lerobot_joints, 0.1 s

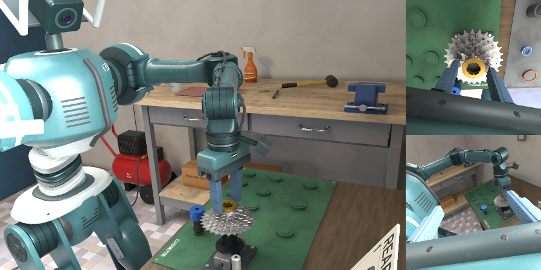R joints 12 42 53 128 -48 98 -13, 266 -289 389, 32 93 -19, 94 -34 -6, 110. L joints 92 6 -93 74 92 -88 -126, 489 -32 149, 0 0 -100, -26 -97 0, 49. Torso joints 436. Base. Camera 792 -633 536, -47 82 -33, 88 48 -7
{"right_j1.pos": 12.5, "right_j2.pos": 41.9, "right_j3.pos": 53.0, "right_j4.pos": 128.3, "right_j5.pos": -48.2, "right_j6.pos": 98.4, "right_j7.pos": -12.8, "right_grip.pos": 100, "left_j1.pos": 92.0, "left_j2.pos": 5.8, "left_j3.pos": -92.7, "left_j4.pos": 74.5, "left_j5.pos": 92.5, "left_j6.pos": -87.8, "left_j7.pos": -126.4, "left_grip.pos": 44, "t1.pos": 435.6, "forward.pos": 0.0, "left.pos": 0.0, "turn_left.pos": 0.0}

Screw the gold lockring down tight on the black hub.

{"right_j1.pos": 12.8, "right_j2.pos": 42.5, "right_j3.pos": 52.8, "right_j4.pos": 128.1, "right_j5.pos": -48.0, "right_j6.pos": 98.2, "right_j7.pos": -12.4, "right_grip.pos": 100, "left_j1.pos": 93.0, "left_j2.pos": 5.9, "left_j3.pos": -93.5, "left_j4.pos": 74.5, "left_j5.pos": 93.8, "left_j6.pos": -87.2, "left_j7.pos": -99.1, "left_grip.pos": 44, "t1.pos": 432.8, "forward.pos": -0.2, "left.pos": 0.1, "turn_left.pos": 0.0}
